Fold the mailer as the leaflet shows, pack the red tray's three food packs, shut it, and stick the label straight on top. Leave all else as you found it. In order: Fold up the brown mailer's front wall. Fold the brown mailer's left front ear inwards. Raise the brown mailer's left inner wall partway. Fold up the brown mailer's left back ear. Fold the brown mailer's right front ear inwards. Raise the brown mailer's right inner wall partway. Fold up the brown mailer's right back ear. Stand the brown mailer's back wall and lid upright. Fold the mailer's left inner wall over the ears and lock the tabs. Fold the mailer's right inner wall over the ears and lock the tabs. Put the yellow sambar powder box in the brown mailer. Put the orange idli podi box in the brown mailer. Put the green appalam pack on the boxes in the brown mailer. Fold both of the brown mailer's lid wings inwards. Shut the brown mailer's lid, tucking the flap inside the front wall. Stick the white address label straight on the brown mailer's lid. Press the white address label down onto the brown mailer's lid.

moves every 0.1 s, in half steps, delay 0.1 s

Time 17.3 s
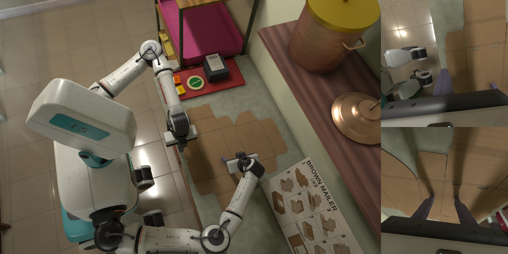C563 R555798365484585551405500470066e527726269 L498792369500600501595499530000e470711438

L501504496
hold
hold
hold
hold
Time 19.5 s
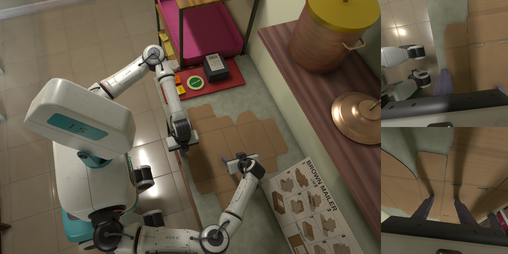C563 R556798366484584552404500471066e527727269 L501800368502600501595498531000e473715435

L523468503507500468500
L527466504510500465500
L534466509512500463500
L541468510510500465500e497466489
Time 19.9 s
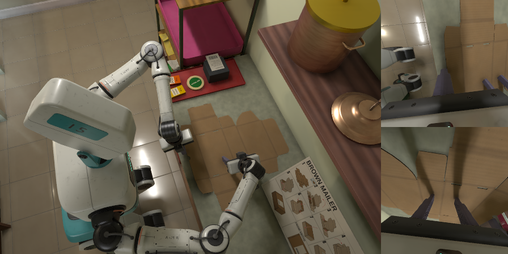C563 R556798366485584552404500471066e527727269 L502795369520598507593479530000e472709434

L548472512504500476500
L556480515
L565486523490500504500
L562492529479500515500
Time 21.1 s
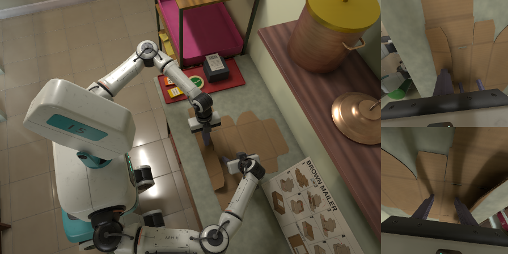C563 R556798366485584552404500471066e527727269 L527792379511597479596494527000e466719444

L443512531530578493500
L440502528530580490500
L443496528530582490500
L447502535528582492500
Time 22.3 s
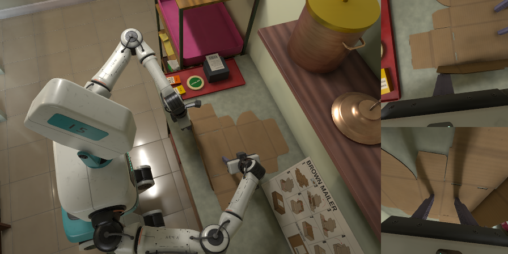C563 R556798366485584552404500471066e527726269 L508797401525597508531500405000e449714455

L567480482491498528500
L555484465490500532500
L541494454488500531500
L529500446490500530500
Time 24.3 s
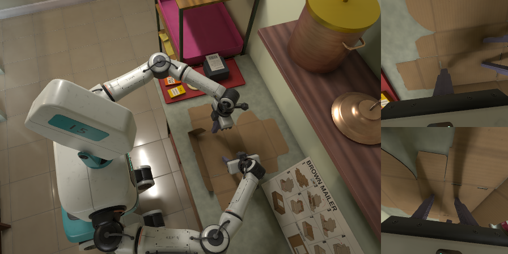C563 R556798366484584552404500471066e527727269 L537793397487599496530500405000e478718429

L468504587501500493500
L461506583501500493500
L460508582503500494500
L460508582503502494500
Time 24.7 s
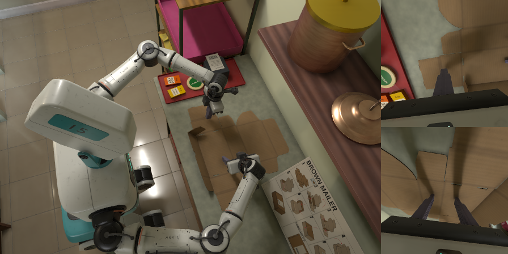C563 R556798366484584552404500471066e527727269 L529794416494600497530500405000e466718443

L460510582503502494500e433498549
L461520580501500493500e436502543
L468532570501500493500
L483534542
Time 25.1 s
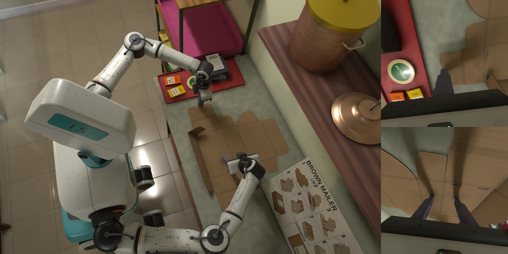C563 R556798366485584552404500471066e527726269 L520796433499600499530499404000e452718454

L497528511
L507516490
L507506482
L507502482
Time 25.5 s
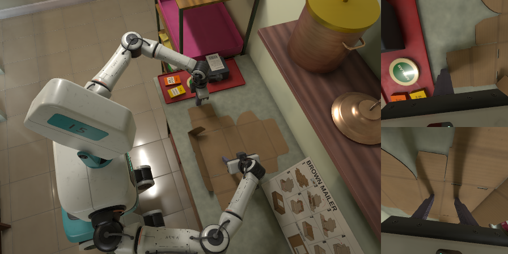C563 R556798366485584552404500471066e527726269 L519800436500600500530500404000e448720456

L506494489494500500500
L506484486484500496500
L507476484473500493500
L509472480466502491500
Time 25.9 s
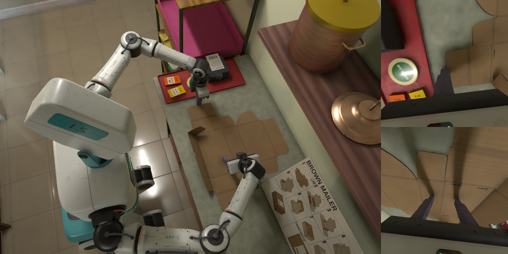C563 R556798366485584552404500471066e527726269 L519798435502600495530494405000e447720457

L509468475465502490500
L513468468463500488500
L513474462465500490500
L514484458477502494500
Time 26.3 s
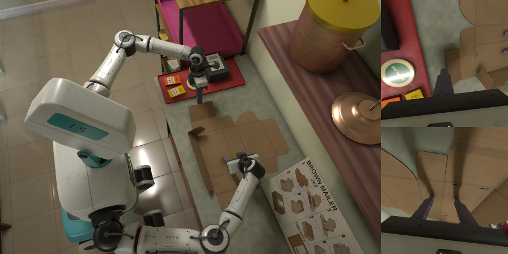C563 R556798366485584552404500471066e527726269 L520791432510595471528469409000e440722460

L516492459
L522464456504500501500e531474486
L530434451513500504500
L537426435520500506500
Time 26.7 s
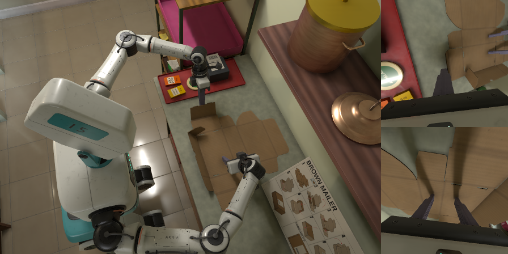C563 R556798366485584552404500471066e527726269 L524784423510594468527466410000e442721459

L543436424524500507500
L546454415525500509500
L549472410525498509500e591454416
L549494407524498507500e587468409
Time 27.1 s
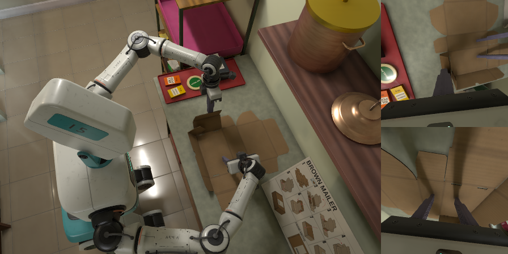C563 R556798366484584552404500471066e527726269 L531772409505598483529482406000e458710448

L549510415518500504500e576482411
L557512475510500501500
L563508541504500501500
L562510577
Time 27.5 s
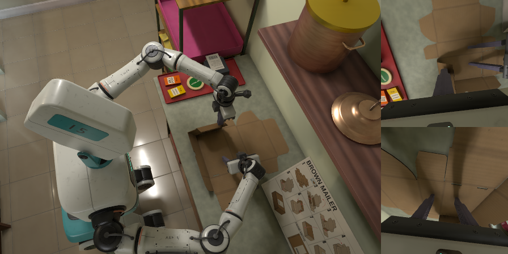C563 R556798366484584552404500471066e527726269 L543772396501600498530497405000e474706430

L553516580
L528534579501500499500
L501552578
L487568569503500500500
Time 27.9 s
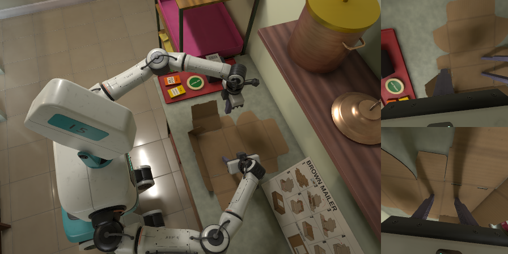C563 R556798366484584552404500471066e527726269 L551775411500600498529498404000e478711427

L485580554
L491590531503500500500
L498590513
L501568501
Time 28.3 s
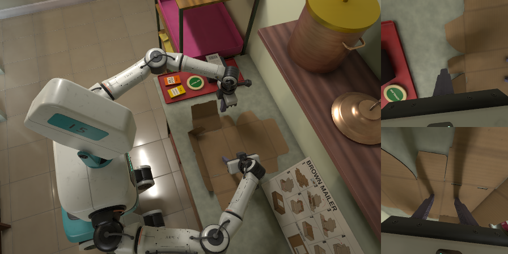C563 R556798366484584552404500471066e527726269 L548794422500600499529499404000e474718434

L503538497
L506516489
L507506484
L507502484
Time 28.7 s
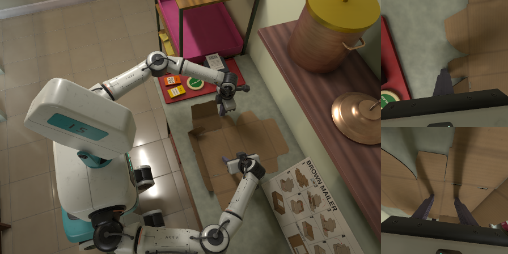C563 R556798366485584552404500471066e527726269 L548800421500600500530500404000e475723434

L506496489494500500500
L506486489484500496500
L507478487475500491500
L509474483468502490500
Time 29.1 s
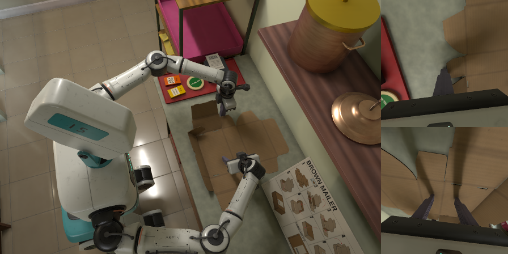C563 R556798366484584552404500471066e527726269 L548798421502600494530494405000e474723435

L509474477465502490500
L512474472462500490500
L512478466465500490500e484508518
L514484458
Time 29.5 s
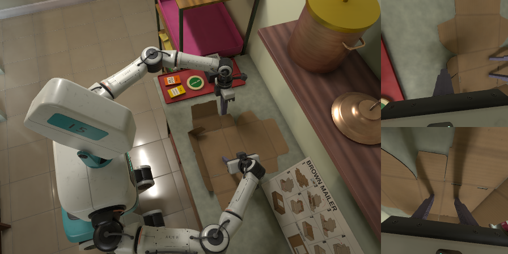C563 R556798366485584552404500471066e527726269 L549792418509595471528469409000e469724441

L514490458
L512492472
hold
hold
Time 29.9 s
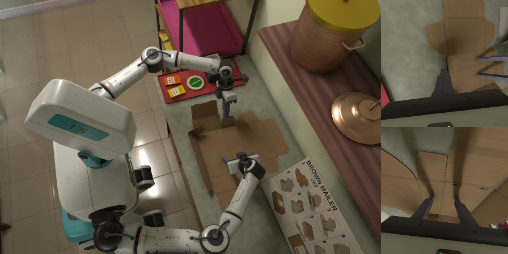C563 R556798366484584552404500471066e527727269 L551790411511593466527464411000e469724440

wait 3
L503504500
hold
hold
L510502473516500499500
L519502448530500499500
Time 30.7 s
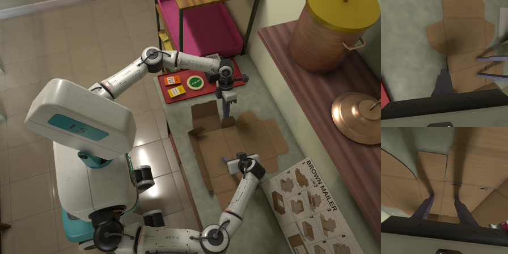C563 R556798366484584552404500471066e527727269 L551790411511594467528465411000e469724440

L522512437535500496500
L520530444535498496500
L514546458533496499500
L510552470530496502500
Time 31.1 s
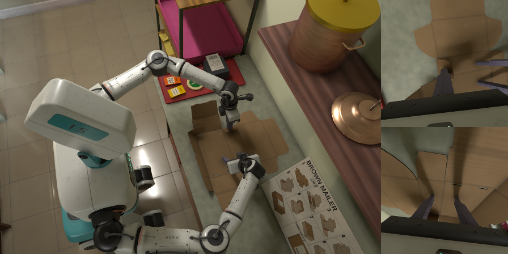C563 R556798366484584552404500471066e527727269 L555793398514599493528489405000e476718432

L506534486518498502500
L504514496
hold
hold
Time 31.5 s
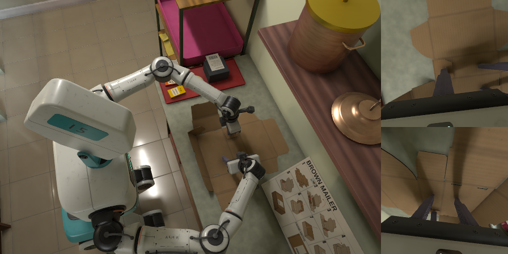C563 R556798366485584552404500471066e527727269 L556798395513599505530501404000e481718424

L500480506
L497448514
L490428518
L479432513497500500500
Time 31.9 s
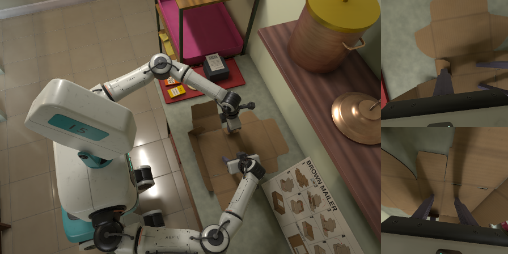C563 R556798366484584552404500471066e527727269 L555790397513599504529500404000e480716425

L458464488487500501500
L439498467473502504500e457494556
L434522459467502504500e456514560
L439538461465502504500e457534559
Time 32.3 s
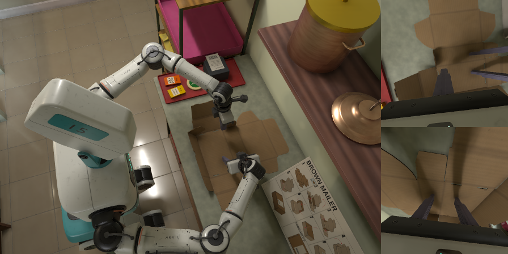C563 R556798366484584552404500471066e527727269 L546784394513599494529491405000e472711434

L458562474465502504500
R490536499 L477576489467502504500
R490514499 L490574496480502503500
R487490493496494499460 L499560499493500501500
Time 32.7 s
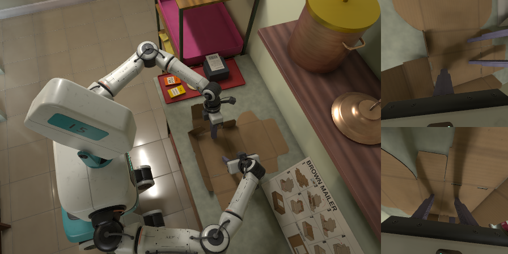C563 R556798366485584552404500471066e527726269 L536797388511594468528467410000e465721445

R471476467493476487460 L500532500
R462470439487456476460 L500530500
R471484416483446472500
R488490408483446472500
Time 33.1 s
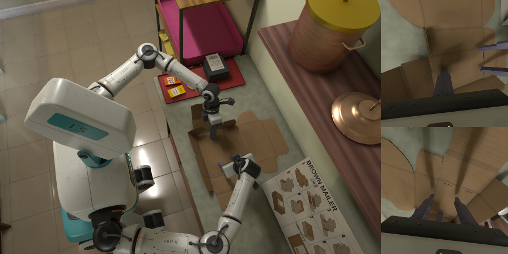C563 R549793357485589543414509450058e526721264 L536799388511594467528465410000e464724446

R508498408483446472460e489474460
R520502410482444473474e488476465
R525504408482446473500e488480465
R518506410482446470500
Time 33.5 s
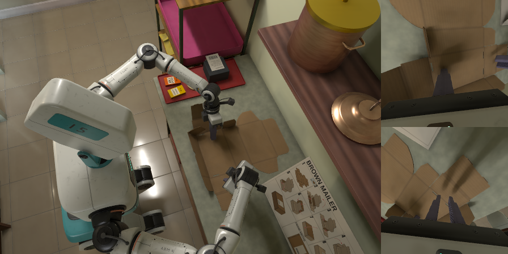C563 R551792337492596526444518419024e524715254 L536799388511594467528465410000e464725446

R486506421482446470500
R452506437483446472500
R430508454483446472500
R417510464483448472500
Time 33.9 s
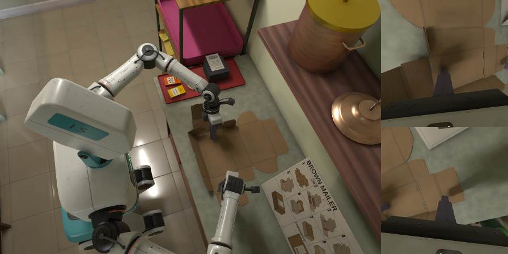C563 R547793322504599515480516403000e519711243 L536799388511594467528465410000e464725446

R411508470482448473500
R412508477483450474500e492480494
R425512507489464483500e507478527
R445516541493480493500
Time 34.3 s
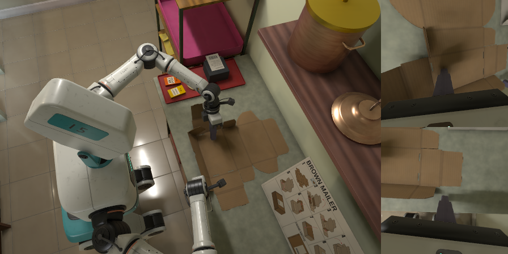C563 R526794315524597508524502403000e516708238 L536799388511594467528465410000e464724446

R485516565
R526514569
R558508547
R573502520
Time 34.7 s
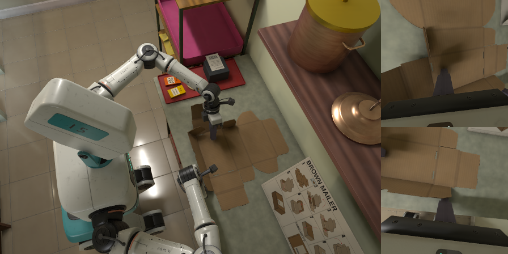C563 R525797328525597507530499405000e521706253 L536799388511594467528465410000e464725446

R573496520499500510500
R565498529493502521500
R552496544490502527500
R531490560488500531500
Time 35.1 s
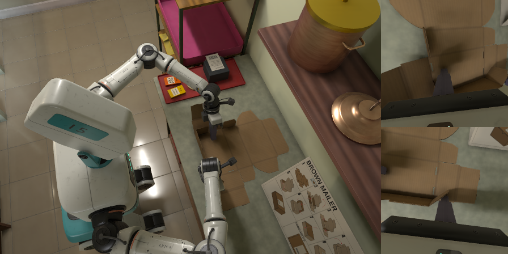C563 R538794334515599505530500404000e523708257 L536799388511594467528465411000e464725446

R508492562490500532500
R491498559491502531500
R476504552494502525500
R463508545496500521500
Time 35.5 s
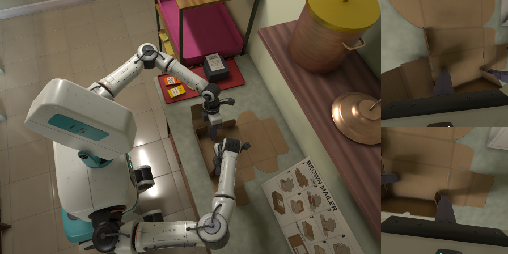C563 R539793346491600497530499404000e525712275 L536799388511594467528465411000e464725446

R459512529496500516500
R460512517497500511500e498504521
R477508508
R494504503
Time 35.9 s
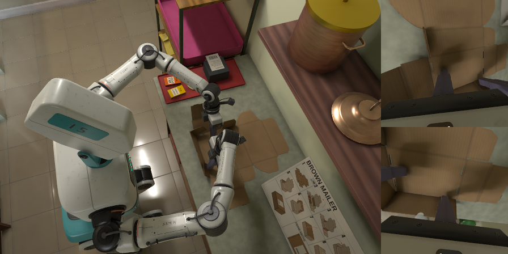C563 R530794352480598494530500405000e525715284 L536799388511594467528465411000e464724446

hold
hold
R541502505500500497500
R581498508500500494500
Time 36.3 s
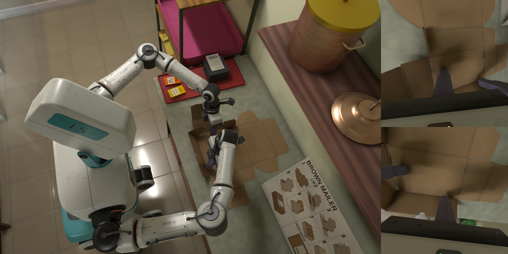C563 R530794352481598494530500405000e525715284 L536799388511594467528465411000e464724446

R595496505501500493500
R588498495503500492500
R571500467503500492500
R553500437503500492500
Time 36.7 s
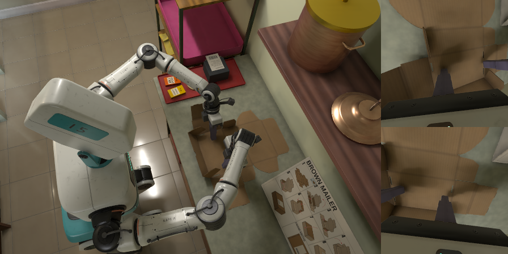C563 R549793351486599496530500405000e524717289 L536799388511594467528465411000e464724446

R535502418503500492500
R522504411501498493500e502482408
R516506411501498493500e496486408
R513506411501500493500e491490408
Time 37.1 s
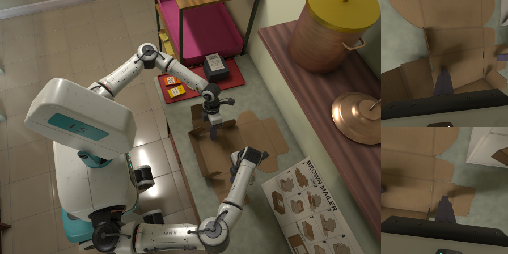C563 R555793333492600497531500405000e526715273 L536799388511594467528465411000e464724446

R512508410503500494500e487496409
R513508411503500494500e482494416
R513522414500500494500e479506422
R513532425500500494500e481514435
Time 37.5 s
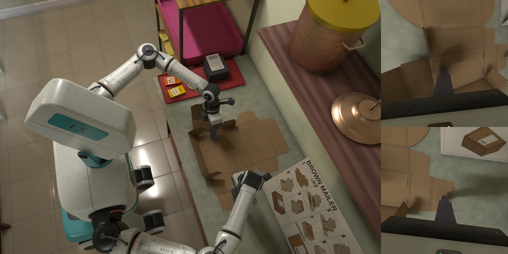C563 R558795314498600500531501405000e523713253 L536799388511594467528465411000e464724446

R509534455500500497500e489514463
R504526490e499508493
R498514513
R497504520
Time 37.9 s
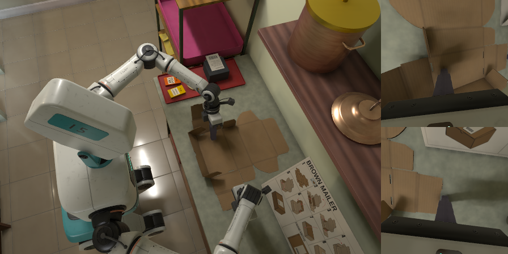C563 R559800306500600500531500405000e520716244 L536799388511594467528465411000e464725446

R498500518501500501500
R500494514506500503500
R498482516516500504500
R497474517525500509500
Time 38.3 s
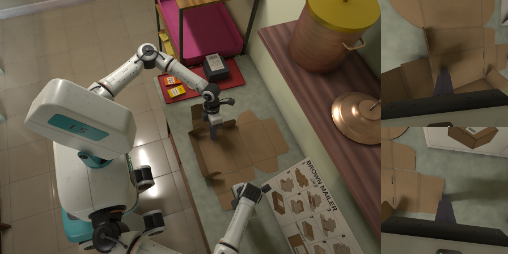C563 R558800307500600500530500405000e521716245 L536799388511594467528465410000e464724446

R496470521532498510500
R496468527535498510500
R493468532537500512500
R491472540534500512500
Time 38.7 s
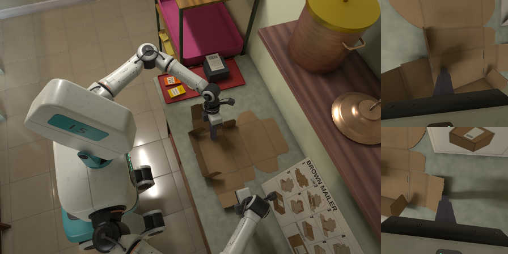C563 R558793309493597523530524408000e517718237 L536799388511594467528465410000e464724446

R490484541523500509500
R490492544508500503500
R494464548496500499500
R495434558487500496500e521448558
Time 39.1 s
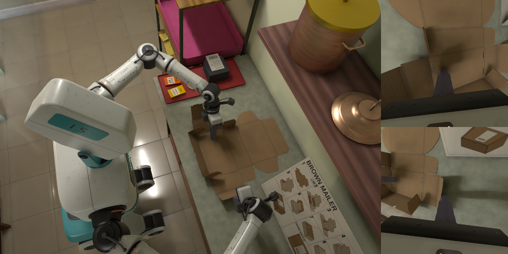C563 R556788317489593534528536411000e517720234 L536799388511594467528465411000e464725446

R495428572480500494500e525438582
R492436586476500493500
R489454598475500491500
R488472602473500490500
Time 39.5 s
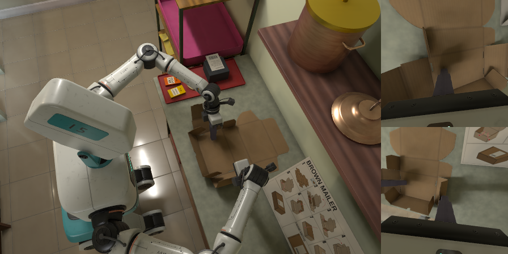C563 R554773333493598519530521407000e521709251 L536799388511594467528465411000e464724446

R487494603476500493500
R494510596483500494500
R534512551490500496500
R575506502
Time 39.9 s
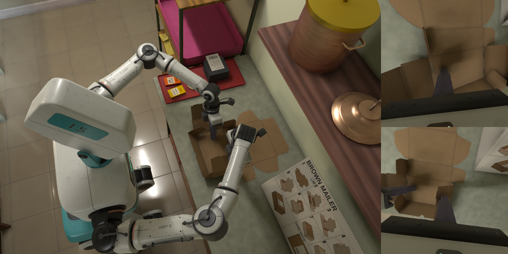C563 R551772353499600504531504405000e523704280 L536799388511594467528465411000e464724446

R594508472500500500500
R588516464499500499500
R568534452
R546554438499500499500
